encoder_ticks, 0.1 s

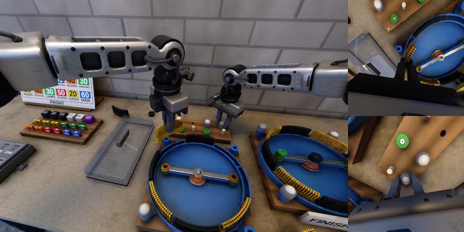R joints 96 44 -114 74 -80 73 -90, 530 -304 37, 0 0 -100, 88 48 0, 28. L joints 102 0 -99 74 -75 85 5, 446 -68 144, 0 0 -100, -93 -38 0, 8. Torso joints 409. Base. Camera 124 -18 444, 76 -16 -63, -20 -98 0
3142,2545,753,2891,1135,2873,1020,28,3214,2045,918,2888,1193,3011,2101,8,409,0,0,2048

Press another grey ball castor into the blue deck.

3141,2544,753,2891,1135,2873,1020,0,3215,2032,918,2880,1193,3011,2121,0,409,0,0,2048
